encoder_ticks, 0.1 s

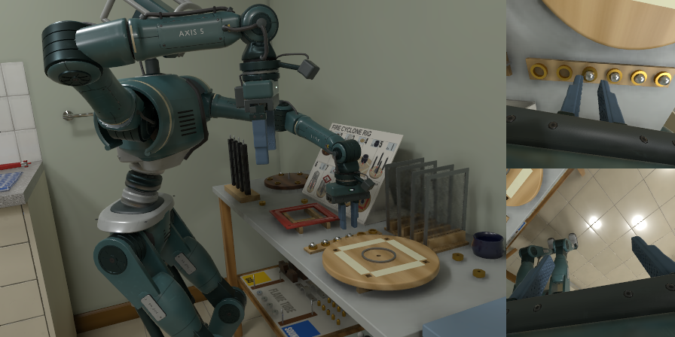R joints -11 117 20 100 117 -93 18, 386 -429 1110, 0 0 -100, 0 -100 0, 110. L joints 79 0 -102 51 -91 74 -16, 547 -3 803, 0 0 -100, -93 -37 0, 22. Torso joints 381. Base. Camera 482 -1161 1251, -16 96 -23, 99 15 -8
1928,3376,2271,3184,3381,995,2248,110,2949,2053,891,2628,1012,2891,1862,22,381,0,0,2048

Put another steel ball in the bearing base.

1927,3376,2271,3184,3382,996,2247,110,2939,2046,888,2611,1008,2883,1855,22,381,0,0,2048
